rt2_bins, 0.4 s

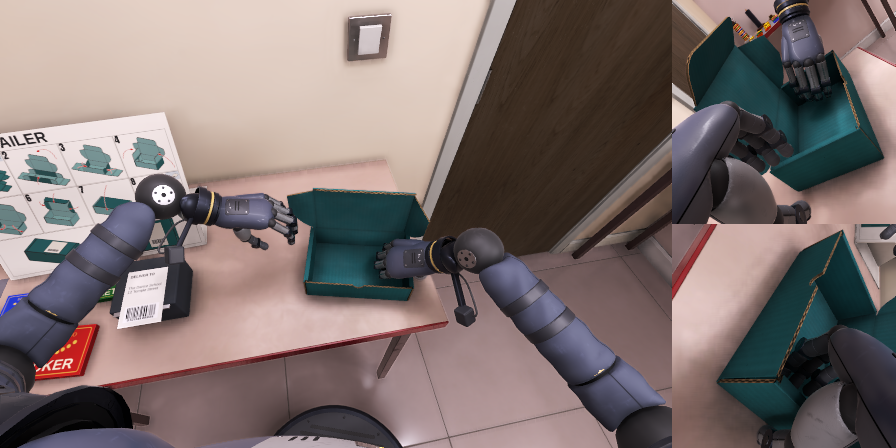R 464 -81 22, 35 -5 -93, -7 99 -8, 42, tips 15 18 124, 22 74 125, 4 75 125, -13 76 121, -27 78 109. L 451 181 110, 12 -30 -95, -25 91 -32, 42, tips 15 -18 124, 21 -76 126, 4 -75 125, -13 -76 121, -27 -77 110. Base. Head 9 54. Camera 120 10 661, 58 9 -81, 15 -99 0

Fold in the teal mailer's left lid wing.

0 128 128 128 128 128 128 126 128 128 128 128 129 128 128 128 128 128 128 128 128 128 128 144 150 131 89 116 207 144 128 128 128 128 128 128 128 128 128 128 128 128 128 128 128 128 128 128 128 128
